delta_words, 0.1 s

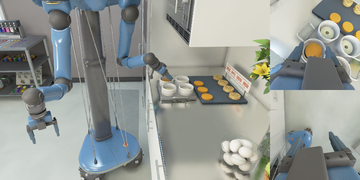R -429 636 669, 0 100 0, -89 0 -46, 94. L 222 592 1218, 60 73 34, 49 0 -87, 78. Base. Camera 680, -1 50 87, 100 1 0

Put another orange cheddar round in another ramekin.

R right 0 L right 1 up 5 away 1 tipaway 0 B500500500
